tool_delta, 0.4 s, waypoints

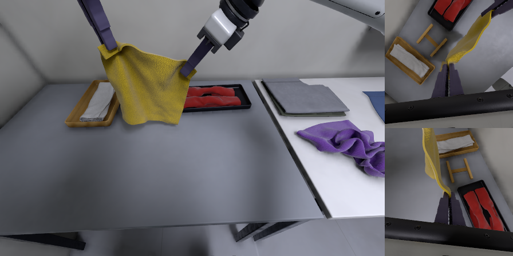R -15 212 404, -55 80 24, 39 -1 92, 4. L -191 133 383, 2 98 17, 77 10 -63, 5. Base. Head 0 48. Camera 466, 0 74 67, 100 0 0

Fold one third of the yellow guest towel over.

R503504489501482486501 L499494512501499529501 B500500500
